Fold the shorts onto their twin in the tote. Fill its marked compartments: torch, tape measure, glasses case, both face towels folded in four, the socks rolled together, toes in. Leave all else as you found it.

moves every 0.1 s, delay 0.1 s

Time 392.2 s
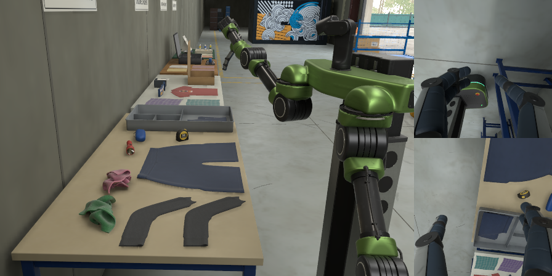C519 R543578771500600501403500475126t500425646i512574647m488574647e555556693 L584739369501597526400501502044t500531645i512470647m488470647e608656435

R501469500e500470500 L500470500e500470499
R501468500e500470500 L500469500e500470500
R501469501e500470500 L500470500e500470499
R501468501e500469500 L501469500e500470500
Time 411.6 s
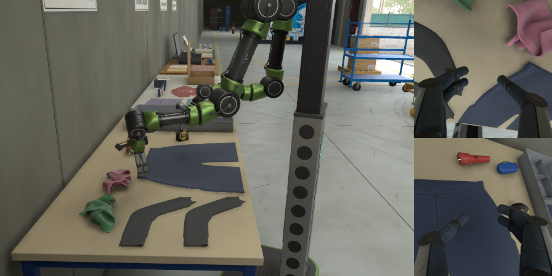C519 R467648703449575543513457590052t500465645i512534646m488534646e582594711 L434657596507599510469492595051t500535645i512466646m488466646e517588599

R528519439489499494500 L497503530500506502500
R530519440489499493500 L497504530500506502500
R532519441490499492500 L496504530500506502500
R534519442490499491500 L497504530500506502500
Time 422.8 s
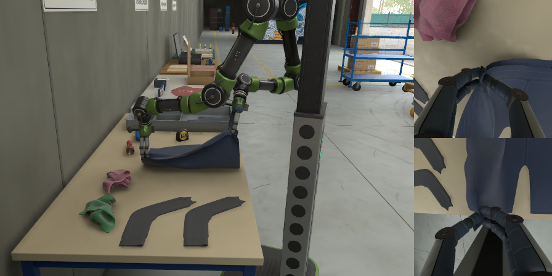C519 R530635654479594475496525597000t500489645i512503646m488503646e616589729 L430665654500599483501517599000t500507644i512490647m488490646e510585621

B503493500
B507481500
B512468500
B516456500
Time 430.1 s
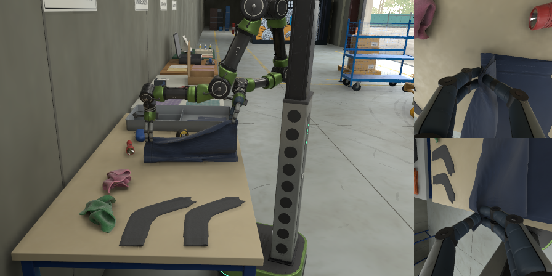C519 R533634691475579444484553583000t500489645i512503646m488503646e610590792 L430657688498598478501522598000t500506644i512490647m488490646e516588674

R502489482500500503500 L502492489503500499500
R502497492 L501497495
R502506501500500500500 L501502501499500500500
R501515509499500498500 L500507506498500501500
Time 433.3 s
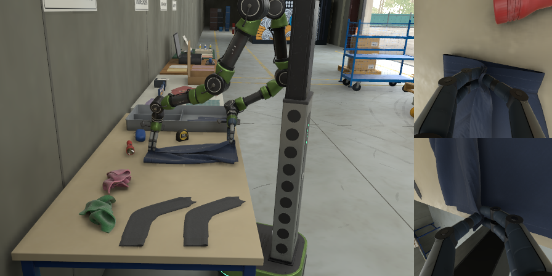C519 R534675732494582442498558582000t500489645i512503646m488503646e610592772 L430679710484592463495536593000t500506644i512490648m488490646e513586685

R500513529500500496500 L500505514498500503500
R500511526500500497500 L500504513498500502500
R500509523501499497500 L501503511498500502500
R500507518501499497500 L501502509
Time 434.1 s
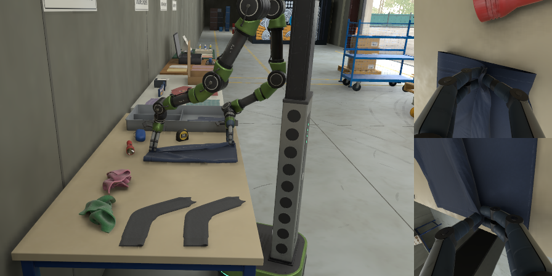C519 R535681745499581442501558581000t500489645i512503646m488503646e600594770 L430681717481590460493539592000t500506644i512490648m488490646e511584689

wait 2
R501499500t500527484 L500499500t500474484
Rt500519489i500487492m500488492 L500498500t500483490i500516491m500514493
R501498501t500500497i500507498m500508498 L500498501t500503498i500498497m500497498
R501497502t500484500i500521500m500521500 L501497501t500520501i500485499m500484500
R501496502t500480502i500524501m500525501 L501497501t500523502i500482500m500482501
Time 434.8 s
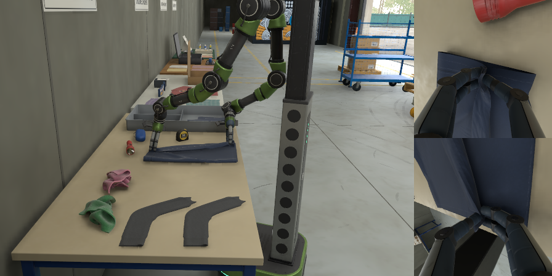C519 R535681746499582442501558582000t500490644i512505646m488505645e600594770 L430681717481590460493539592001t500507643i512489647m488489646e511584689

R500496502t500482502i500520501 L501497501499500500500t500521502i500484500m500484501
R500497502t500493501i500509501m500509501 L501498501t500508501i500493500m500493501
R501497502 L501497502m500498500
R501497502 Lt500499500m500501500
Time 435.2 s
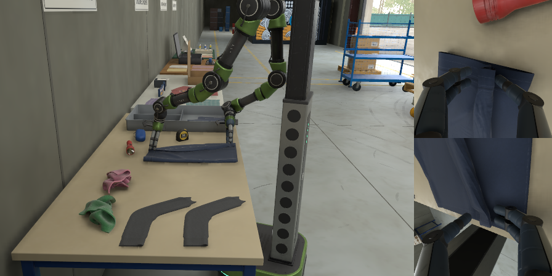C519 R535680746499582442501558582041t500470645i512528646m488528646e601593769 L430680718480589460493540592042t500530645i512472646m488471646e511584689

R501497502 L501497502m500501500
R500497502 L501497502
R500497503 L501497502
R501496504 L501497504
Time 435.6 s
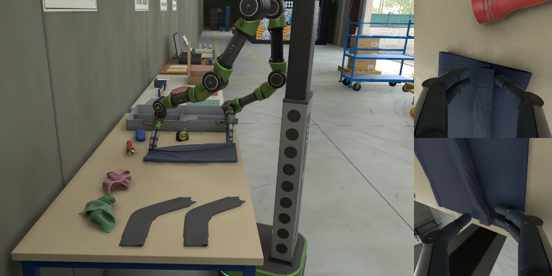C519 R535679747499582442501558582041t500470645i512528647m488528647e601593769 L430680718480589460493540591041t500530646i512471646m488472647e511584690

R501496507501500500500 L501496506
R501495510502500500500 L501495510
R500495513504500500500 L501495513
R500496514504500500500 L501495516
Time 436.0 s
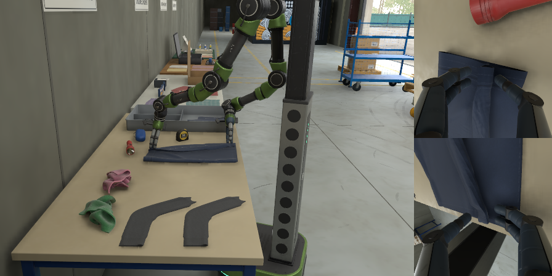C519 R535678749499582443501557582041t500470645i512528647m488528647e601593769 L430679720480589460493540591041t500530646i512471646m488472647e511584690

R500496515504500500500 L501496516
R500496515504500500500 L501496517
R500495515504500500500 L501495517
R500494514506500500500 L501492518
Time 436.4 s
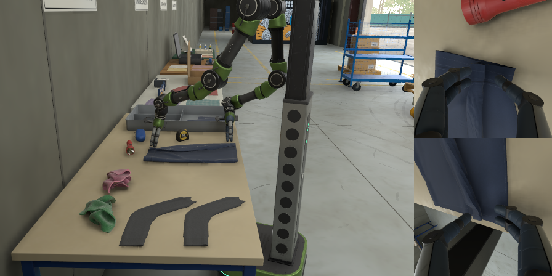C519 R535677754499585447501553585041t500470645i512528647m488528647e601593768 L430678725481589459493540591041t500530646i512471646m488472647e510583693

R499490514507500500500 L502489518
R499485513509500500500 L503483519
R498480513510500501500 L503479518
R498480510510500501500 L503479515
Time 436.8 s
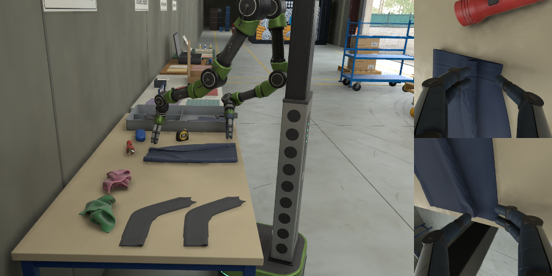C519 R534674759500588453502547588041t500470645i512528647m488528647e603593766 L431675731480589459493540591041t500530646i512471646m488472647e510582696

R499483506508500501500 L503482510
R499489503505500500500 L502488505
hold
hold
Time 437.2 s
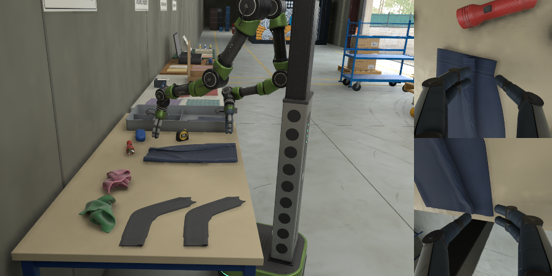C519 R534669762499592462501538592041t500470645i512528647m488528647e607592765 L432669736480589460493540591041t500530646i512472646m488472647e511582696

hold
R497499492503500500500t500496500i500504500m500504500 L505500496504500499500t500504500i500496500m500495500
R493499484507500501500t500488500i500512500m500512500 L510499491508500498500t500511500i500488500m500488500
R487499474513500501500t500489500m500511500 L518499484513501496500t500511500i500489500
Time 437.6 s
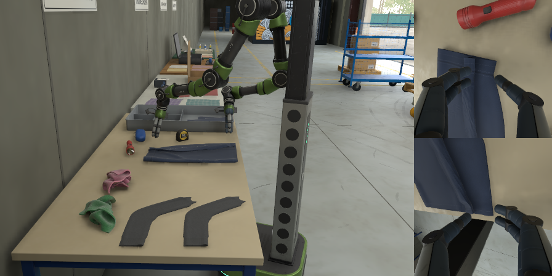C519 R533668762500593463502537593042t500470645i512529647m488529647e607592765 L432668736481590460493539592042t500530646i512471646m488471647e512583696

R483500466516500501500 L521498479517502495500
R481499462519500501500 L524499477520502494500
R481500461519500501500 L523500477521502494500
R481499463519500502500 L520500478522502494500
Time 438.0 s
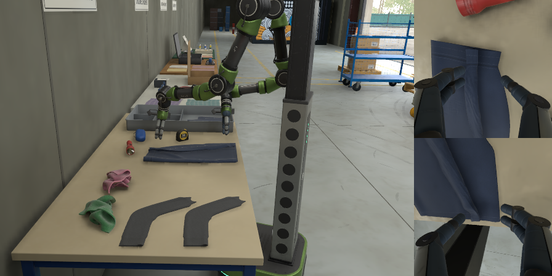C519 R528669753501598478501522598063t500459645i512540647m488539647e610592771 L438668730486596476497524597063t500541646i512461646m488461647e520588687

R482500465519500502500 L518500479522503493500
R483500466519500502500 L516500480522502493500
R485501468519500502500 L514501481521502494500
R487503470515501501500 L511503482517502495500
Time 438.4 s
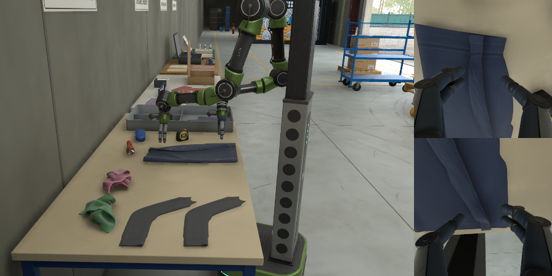C519 R521669743501600501501499600064t500459645i512540647m488540647e604593777 L444668724494600500500500600064t500541646i512460646m488460647e526591678

R489506473511501501500 L509506484513501496500
R491511478 L507511487
R493516483503500500500 L506516490
R495518489 L504518494
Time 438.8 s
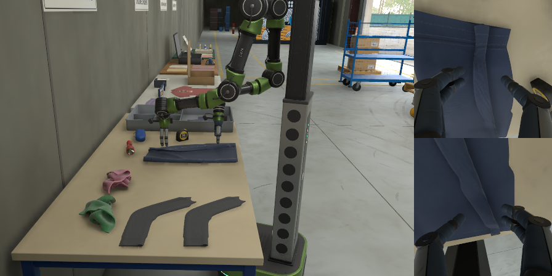C519 R517671734501599516502484599064t500459645i512540647m488540647e594594776 L447670718500599517501483599064t500541646i512460646m488460647e527592675

R498519495 L503519497
R499517499 L502517500
R501515503 L502515502
R501512506 L501511506
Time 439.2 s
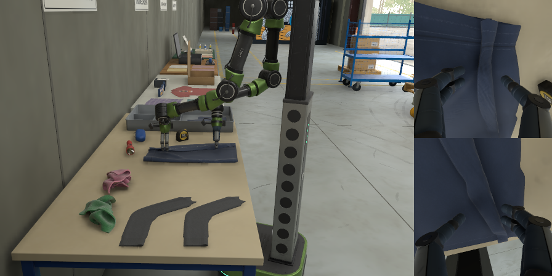C519 R515677731501598517502483598064t500459645i512540647m488540647e590594774 L447677717500598518501482598064t500541646i512460646m488460647e525591675

R501509510 L501508510
R500506515 L501505514
R500503520 L500502518
R500501523 L500500519
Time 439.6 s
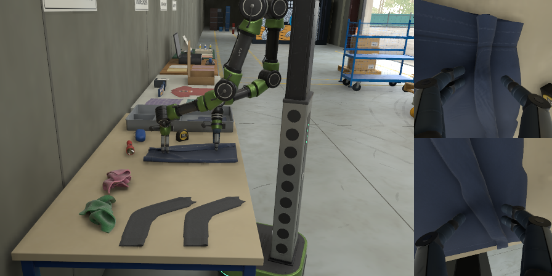C519 R515681734501599517502483599064t500459645i512540647m488540647e590594774 L447680719500598517501482598064t500541646i512460646m488460647e523591676

R501500524 L500499520
R501499523 L501500520
R500499523 L501499520
R500499523 L500499519
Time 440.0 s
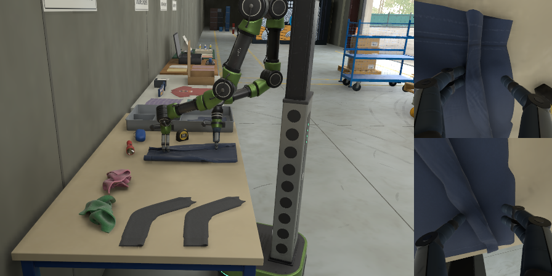C519 R515681741501599517502483599064t500459645i512540647m488540647e593594775 L448680726500599517501483598064t500541646i512460646m488459647e522590678

R500500523 L500499519
R500500523 L500499519
R500500523 L501499519
R500499523 L500499519
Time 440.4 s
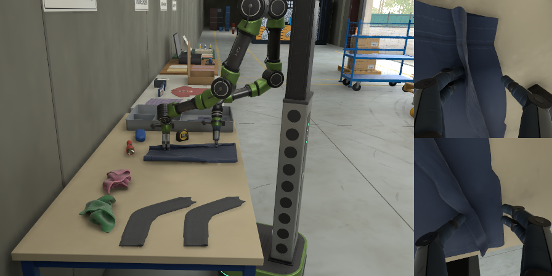C519 R515681749501599517502483599064t500459645i512540647m488540647e595594775 L448680732500598517501483598064t500541646i512460646m488460647e520589680

R500499523 L500499518
R501500523 L500499518
R501500523 L500499518
R501500523 L500499519
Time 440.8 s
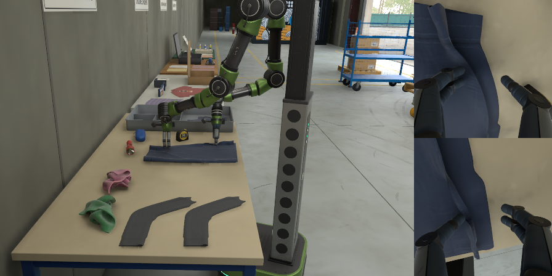C519 R515681757501599517502483599064t500459645i512540647m488540647e596594775 L448680738500598517501483598064t500541646i512460646m488460647e519588683

R500500523 L500499519
R500500523 L499499519
R500499523 L500499519
R500497523 L499497520
